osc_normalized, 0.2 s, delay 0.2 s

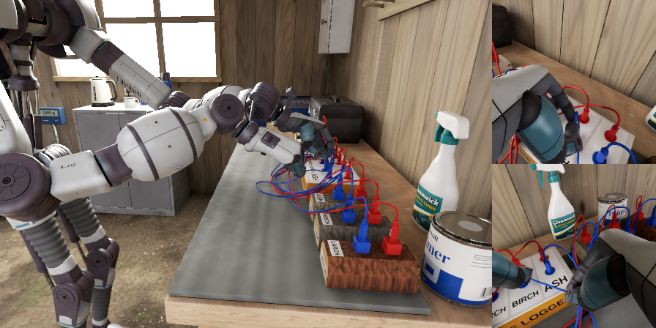R 815 -132 93, 43 47 -77, 74 -68 0, 0, tips 22 48 154, 25 62 154, 9 56 79. L 904 -47 106, 47 -40 -78, -65 -76 0, 0, tips 24 -47 134, 28 -67 137, 9 -55 80. Base. Camera 741 -882 377, -9 94 -33, 100 9 0

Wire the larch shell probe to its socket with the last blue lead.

[0.000, 0.000, 0.000, 0.000, 0.000, 0.000, 1.00, 0.000, 0.000, 0.000, 0.000, 0.000, 0.000, 0.000, 0.000, 0.000, 0.001, -0.005, -0.021, 0.000, 0.000, 0.000, 1.00, 0.000, 0.000, 0.000, 0.000, 0.000, 0.000, 0.000, 0.000, 0.000, 0.000, 0.000, 0.000]
